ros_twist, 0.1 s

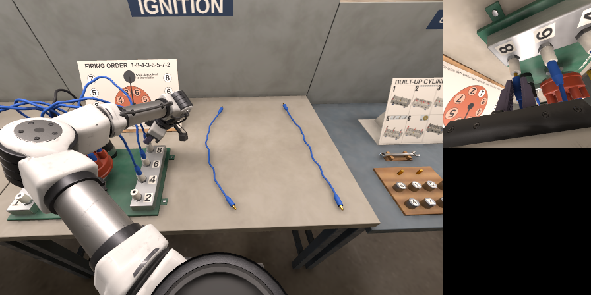R 791 256 111, 11 65 -75, -99 16 0, 15. Base. Head -2 47. Camera 249 -3 635, 68 -2 -73, -3 -100 0

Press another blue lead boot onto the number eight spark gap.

twist: {linear: {x: 0.000, y: 0.000, z: -0.034}, angular: {x: 0.00, y: 0.00, z: 0.00}}
gripper: {position: 0.000}
cmd_vel: {linear: {x: 0.000, y: 0.000}, angular: {z: 0.00}}
head: {pan: 0.00, tilt: 0.00}
